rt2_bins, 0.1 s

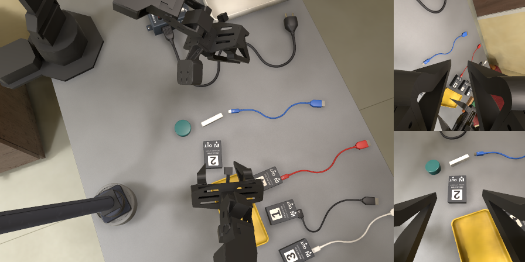R 260 -52 90, 24 64 -73, 92 -39 -5, 66. L 401 118 204, 51 -46 -73, 44 -59 68, 24. Camera 153 -141 920, 12 22 -97, 88 -48 0

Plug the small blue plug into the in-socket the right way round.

0 128 131 122 123 128 129 0 128 127 124 127 138 138 164
